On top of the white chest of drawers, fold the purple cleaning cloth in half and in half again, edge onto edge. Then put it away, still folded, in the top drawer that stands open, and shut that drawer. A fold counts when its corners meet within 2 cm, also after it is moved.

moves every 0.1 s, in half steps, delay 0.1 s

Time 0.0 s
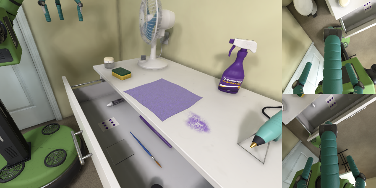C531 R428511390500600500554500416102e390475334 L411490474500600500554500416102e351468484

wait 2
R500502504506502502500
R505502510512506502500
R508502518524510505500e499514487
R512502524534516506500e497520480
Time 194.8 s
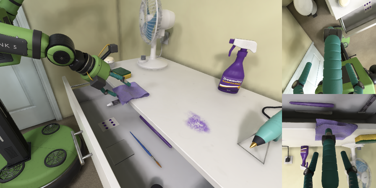C531 R477565366557568546419536547070e383504315 L411490474500600500554500416102e352468484

R498504499
hold
hold
R505522504500500500516
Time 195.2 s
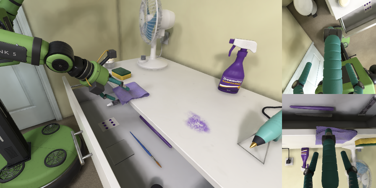C531 R476568365557568546419537547070e382504315 L411490474500600500554500416102e352468484

R510546508500500500524
R520562516
R529556519
R538540525
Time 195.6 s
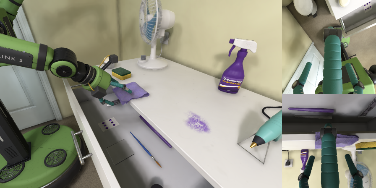C531 R477574367557568546419536546095e386507316 L411490474500600500554500416102e352468484

R543522529
R540506525
R530494518500500500491
R514484507
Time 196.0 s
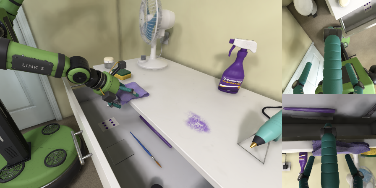C531 R484579371557568546419536546094e393512318 L411490474500600500554500416102e352468484

R504476501500500500486
R495472496
R493472495500500500492
R492476493
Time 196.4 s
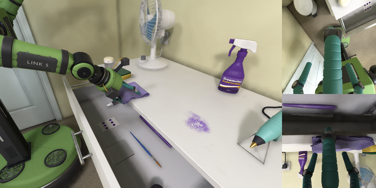C531 R486576372557568546419536546077e393513319 L411490474500600500554500416102e352468484

R493478495500500500490
R493484495
R494490493500500500486
R492498493
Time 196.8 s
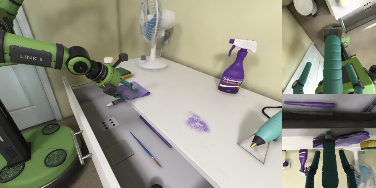C531 R485572371557568546419536546058e391510318 L411490474500600500554500416102e352468484

R492504493500500500484
R492506493
R492508493500500500486
R492508493
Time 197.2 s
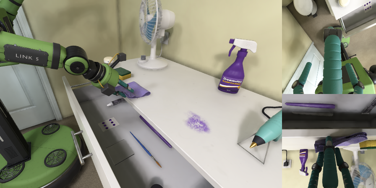C531 R483572370557568546419536546032e390509317 L411490474500600500554500416102e352468484

R491510495500500500487
R494510493
R493510495500500500495
R495510496
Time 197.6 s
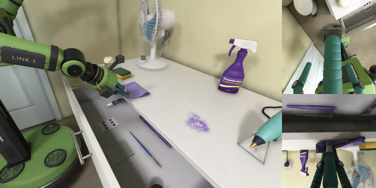C531 R482573369557568546419536546008e389509317 L411490474500600500554500416102e352468484

R497510497
hold
hold
hold
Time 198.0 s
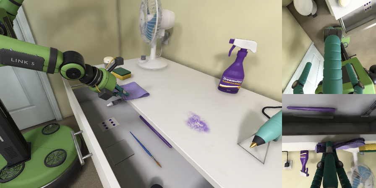C531 R481575368557568546419536547006e389509317 L411490474500600500554500416102e352468484

R498496499
R500488500
R499476502497498503500
R502466505493496506500
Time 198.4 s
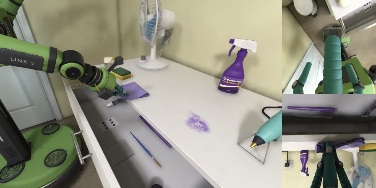C531 R481574368557568546419536546006e389509317 L411490474500600500554500416102e352468484

R504454508489492511500
R504450508489490513500
R502462507491492512500
hold
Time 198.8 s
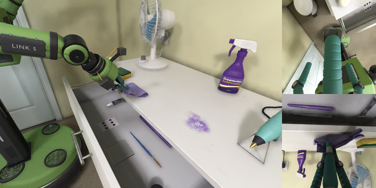C531 R481566369550574544415534541006e390508317 L411490474500600500554500416102e352468484

hold
hold
R492470505494492504500
R481440510490484509500
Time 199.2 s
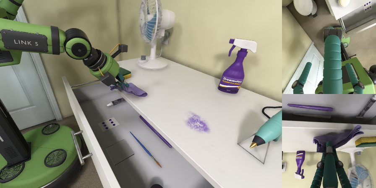C531 R481565369549576544414532539006e390508318 L411490474500600500554500416102e352468484

R468418518484474513500
R454424521484466513500
R443444526483460511500
R436462527486458510500
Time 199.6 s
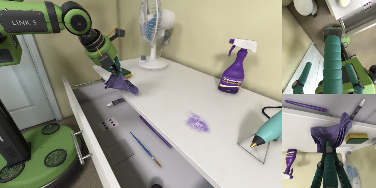C531 R477554372538582543408529526006e391508318 L411490474500600500554500416102e352468484

R432478528486456508500
R431484530488456508500
R432494532489454507500
R434500535492454505500
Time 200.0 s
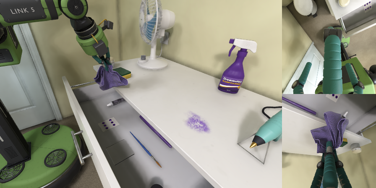C531 R464548377521587544403525496006e391508318 L411490474500600500554500416102e352468484

R435512538492454504500
R436518540493454502500
R436530545495454502500
R439540548495454502500
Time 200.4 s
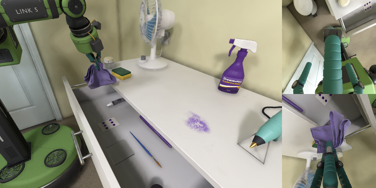C531 R453550384507590543408523468006e392509318 L411490474500600500554500416102e352468484

R441550550495454502500
R442558551496454500500
R446570553497454501500
R451584552500458500500
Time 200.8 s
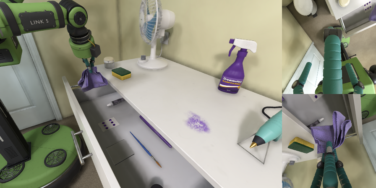C531 R442559392495591541420521444006e395512320 L411490474500600500554500416102e352468484

R463598548500464500500
R474606541500472500500
R485608535500482500500
R493606530500488500500
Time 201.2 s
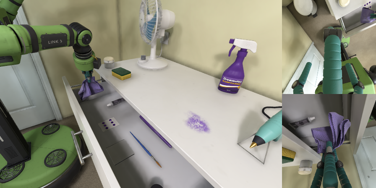C531 R436576401486591538434520428006e401518323 L411490474500600500554500416102e352468484

R500600523
R504590518
R502562511
hold
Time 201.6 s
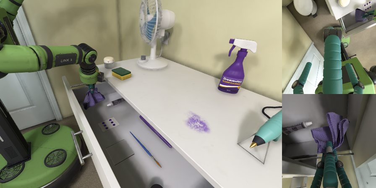C531 R436593405485591538436520426006e405527326 L411490474500600500554500416102e352468484

hold
hold
hold
hold
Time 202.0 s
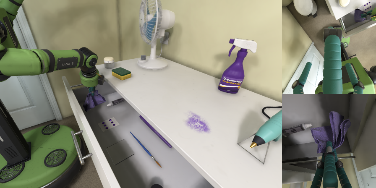C531 R436595405485591538436520426006e405529327 L411490474500600500554500416102e352468484

hold
hold
hold
hold
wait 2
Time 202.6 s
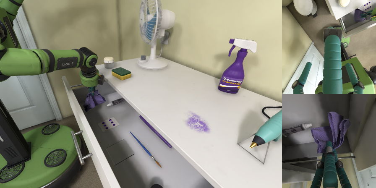C531 R436595405485591538436520426006e405529327 L411490474500600500554500416102e352468484

R500506496499512502500
R497512490499526502500
R493516485499538504500
R493516485499540502500
R492518486499540504500
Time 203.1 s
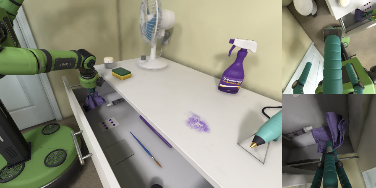C531 R436596404489591539427519434006e404526326 L411490474500600500554500416102e352468484

R498520489500540504500
R500524487500540504500
R505526487501538503500
R513532483504528501500
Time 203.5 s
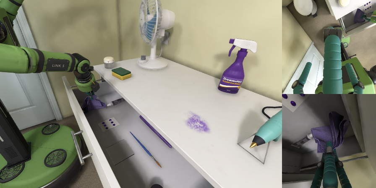C531 R435600402496591541413517453006e402522323 L411490474500600500554500416102e352468484

R520534482506516500500
R518526485
R511514493
hold
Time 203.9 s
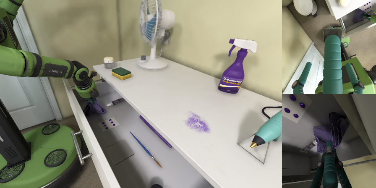C531 R437605399501590544408518465006e401522323 L411490474500600500554500416102e352468484

hold
hold
hold
R513512494502500501500
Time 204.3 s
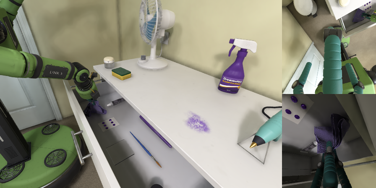C531 R438606399501590544408518465006e401522323 L411490474500600500554500416102e352468484

R525524490504500501500
R538538484506496500500
R542542484507488498500
R540542483506480496500
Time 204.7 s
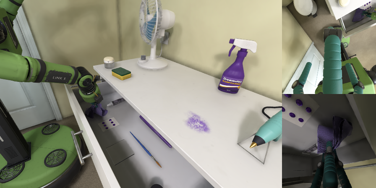C531 R442610397500589546408519465006e402525324 L411490474500600500554500416102e352468484

R535538485505474493500
R523526489504480495500
hold
R503502499501498498500
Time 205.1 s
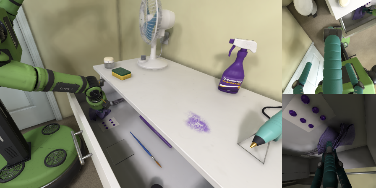C531 R448616395496587549414522454006e404531326 L412490474500600500554500416102e352468484

hold
hold
hold
R506512489504488500500
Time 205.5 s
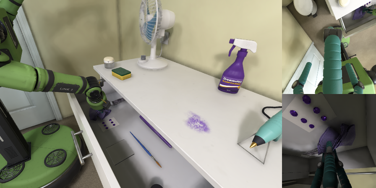C531 R448616395497587549414523453006e404532326 L411490474500600500554500416102e352468484

R513524481508478496500
R518532475511474498500e510526514
R517532477511478498500
R514528480510484502500
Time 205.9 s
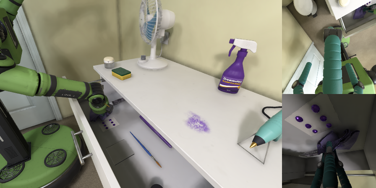C531 R449619392493586551420526446006e405535328 L411490474500600500554500416102e352468484

R509522482506486500500
R504514489504492501500
R502506494
hold
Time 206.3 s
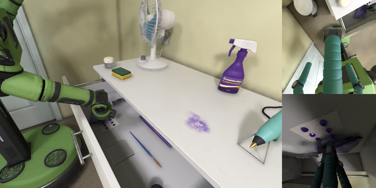C531 R451623389488583555425528441006e406538330 L411490474500600500554500416102e352468484

hold
hold
R501496503500500500509
R500492504500500500523
R500488504
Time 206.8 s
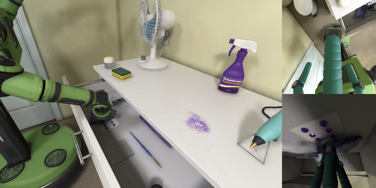C531 R451623389488583555424528441012e406539330 L411490474500600500554500416102e352468484

R500486500500500500515
R506486489498498499500
R511484476496496499500
R516480468494494498500
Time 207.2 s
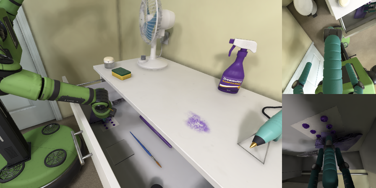C531 R452621389487583554425528440034e406538329 L411490474500600500554500416102e352468484

R519472460494494498516
R523462462494494498500
R525454462494494498522
R525456469494494500500
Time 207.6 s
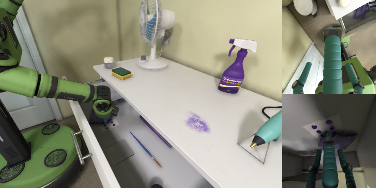C531 R455616382487585551427527437053e406535329 L411490474500600500554500416102e352468484

R520466475494494500500
R514480486
R507492494
hold
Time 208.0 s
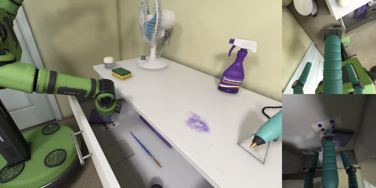C531 R458610378486587548429525434067e406533329 L411490474500600500554500416102e352468484

hold
R500500500
R499494497500500500492
R499468485496496499500
R501438468493492497489
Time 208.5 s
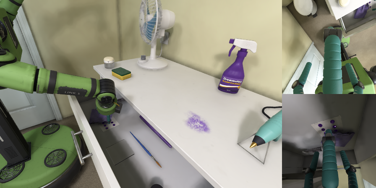C531 R459610378485587548429525434061e406533329 L411490474500600500554500416102e352468484

R503414456491490497500
R502412456491486495500
R501436468499468487500
R503466482504446478500
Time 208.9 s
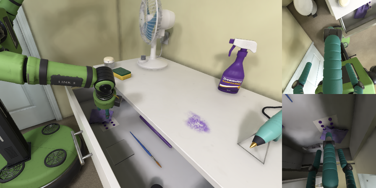C531 R459599373485589543433523430050e404526326 L411490474500600500554500416102e352468484

R503490493511426470500
R503498497515416465500
R503498497519408460500
R501496496521402456500
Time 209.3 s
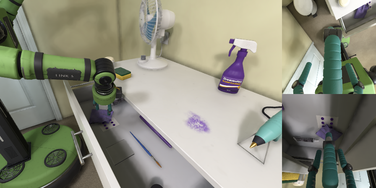C531 R459593369484590541469535411050e404525325 L412490474500600500554500416102e352468484

R502494494519396454500
R502496494520392452500
R505496493523388451500
R504496495525386452500
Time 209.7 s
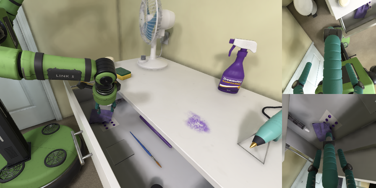C531 R460592368483589541525545414050e404526326 L411490474500600500554500416102e352468484

R504494495525386452500
R502496494525386452500
R504494495525388450500
R502496494525390450500
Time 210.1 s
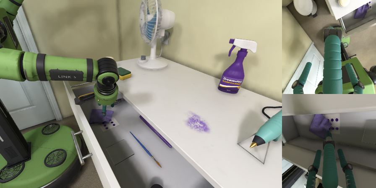C531 R460591368481589541583537459050e405527327 L411490474500600500554500416102e352468484

R504496495525392452500
R502496494524396453500
R504496495522402457500
R504496495522408459500
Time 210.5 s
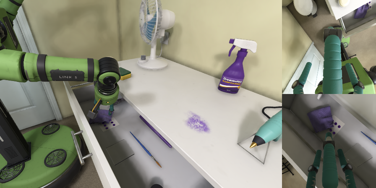C531 R461591366479589541594507532050e406528327 L411490474500600500554500416102e352468484

R501496496520414463500
R501496496519424466500e501500503
R501498498513450477500
hold
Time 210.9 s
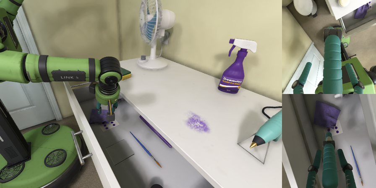C531 R461590366478588541569484571050e406529328 L411490474500600500554500416102e352468484

hold
hold
R493534512507500505505
R488568526514500509510
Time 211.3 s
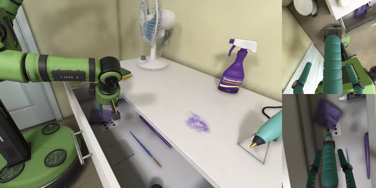C531 R461590366478588541555476580050e406529328 L411490474500600500554500416102e351468484

R483598539521500512500e516552525
R485602539521500512506
R483602539522500510500
R484594537520500510500
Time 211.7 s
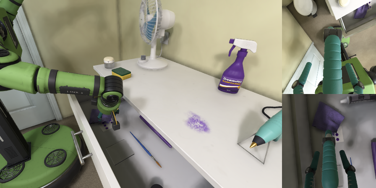C531 R459603371473582550556472578067e409536332 L412490474500600500554500416102e352468484

R486568527514500507500
hold
hold
hold
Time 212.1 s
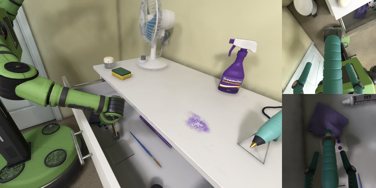C531 R457616376468575558558467575067e410546338 L412490474500600500554500416102e352468484

hold
hold
R492502499502490501503
R483502500502480501506
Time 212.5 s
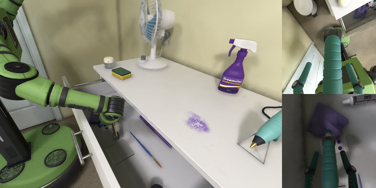C531 R457616376469576557558467575067e410546337 L411490474500600500554500416102e352468484

R474502501504474501500
R474502501501474503500
R481502499501480503500
hold
